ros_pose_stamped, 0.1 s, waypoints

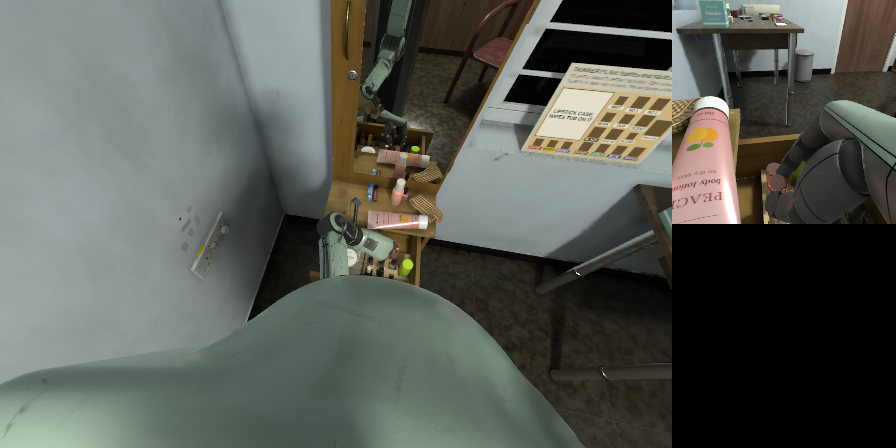R 565 -49 144, 50 -25 -83, -39 -92 4, 7, tips 19 38 148, 21 74 150, 8 54 76, -13 52 67. Base. Camera 96 17 1005, 50 13 -86, 25 -97 0
pose: {position: {x: 0.5649, y: -0.0492, z: 0.1442}, orientation: {x: 0.938, y: -0.184, z: 0.283, w: 0.077}}
gripper: {position: 0.0072}
thumb: {thumb_x: 0.0194, thumb_y: 0.0380, thumb_z: 0.1483}
index: {index_x: 0.0209, index_y: 0.0744, index_z: 0.1500}
middle: {middle_x: 0.0084, middle_y: 0.0542, middle_z: 0.0758}
ring: {ring_x: -0.0134, ring_y: 0.0520, ring_z: 0.0674}
base: {forward: 0.0000, left: 0.0000, turn_left: 0.000}

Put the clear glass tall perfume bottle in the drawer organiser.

pose: {position: {x: 0.5640, y: -0.0485, z: 0.1415}, orientation: {x: 0.938, y: -0.185, z: 0.283, w: 0.077}}
gripper: {position: 0.0000}
thumb: {thumb_x: 0.0204, thumb_y: 0.0498, thumb_z: 0.1452}
index: {index_x: 0.0228, index_y: 0.0616, index_z: 0.1460}
middle: {middle_x: 0.0083, middle_y: 0.0542, middle_z: 0.0758}
ring: {ring_x: -0.0134, ring_y: 0.0521, ring_z: 0.0675}
base: {forward: -0.0002, left: 0.0000, turn_left: 0.000}
